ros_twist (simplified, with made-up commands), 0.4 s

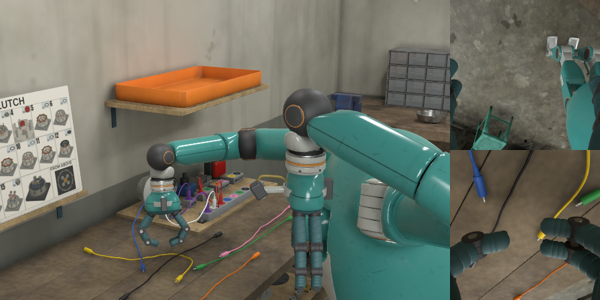R 504 -250 75, -3 17 -99, -98 -18 0, 27, tips 0 -23 129, 12 22 131, -12 21 131. L 232 369 326, 0 0 -100, 0 -100 0, 126, tips 0 75 145, 12 -74 147, -12 -74 147. Base. Camera 362 1282 752, -1 -96 -26, -100 1 0

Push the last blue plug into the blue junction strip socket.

right_twist: {linear: {x: 0.075, y: -0.028, z: -0.024}, angular: {x: 0.00, y: 0.00, z: 0.00}}
right_gripper: {position: 0.027}
right_thumb: {thumb_x: 0.000, thumb_y: 0.000, thumb_z: 0.000}
right_index: {index_x: 0.000, index_y: 0.000, index_z: 0.000}
right_middle: {middle_x: 0.000, middle_y: 0.000, middle_z: 0.000}
left_twist: {linear: {x: 0.000, y: 0.000, z: 0.000}, angular: {x: 0.00, y: 0.00, z: 0.00}}
left_gripper: {position: 0.126}
left_thumb: {thumb_x: 0.000, thumb_y: 0.000, thumb_z: 0.000}
left_index: {index_x: 0.000, index_y: 0.000, index_z: 0.000}
left_middle: {middle_x: 0.000, middle_y: 0.000, middle_z: 0.000}
cmd_vel: {linear: {x: 0.000, y: 0.000}, angular: {z: 0.000}}
